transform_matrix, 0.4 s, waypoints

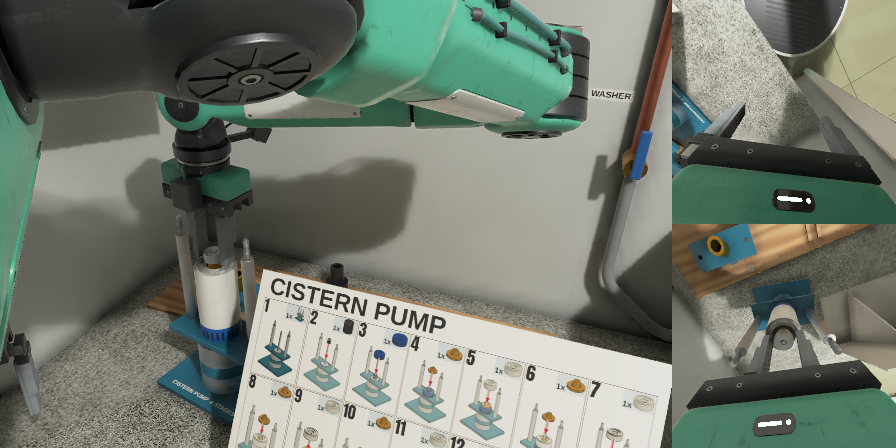R 465 -284 1022, 0 0 -100, -80 -60 0, 36. L 347 3 942, 0 0 -100, 0 100 0, 110. Base. Camera -203 -198 1402, 83 -32 -46, -36 -93 0
right matrix: 0.600 -0.800 -0.001 0.465 -0.800 -0.600 -0.002 -0.284 0.001 0.002 -1.000 1.022; gripper: 0.036
left matrix: -1.000 0.000 -0.002 0.347 0.000 1.000 0.002 0.003 0.002 0.002 -1.000 0.942; gripper: 0.110
base: 0.000 0.000 0.000

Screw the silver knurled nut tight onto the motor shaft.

right matrix: 1.000 -0.029 -0.002 0.464 -0.029 -1.000 -0.002 -0.284 -0.002 0.002 -1.000 1.022
left matrix: -1.000 0.000 -0.002 0.347 0.000 1.000 0.001 0.003 0.002 0.001 -1.000 0.942
